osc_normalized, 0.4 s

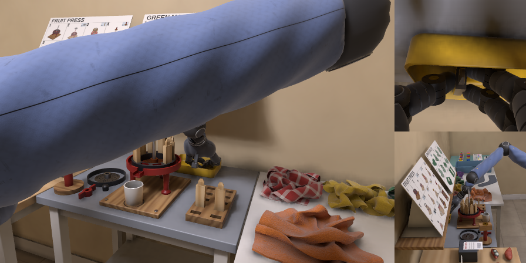R 929 -59 34, 65 25 -72, -33 94 3, 7, tips 0 -15 176, 15 15 178, -15 14 178. Base. Camera 141 -580 395, 79 56 -24, 59 -81 3

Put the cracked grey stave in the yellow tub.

[0.003, 0.001, -0.005, 0.000, 0.000, 0.000, 0.82, 0.000, -0.091, 0.028, 0.000, 0.074, 0.024, 0.000, 0.080, 0.026, 0.000, 0.000, 0.000]
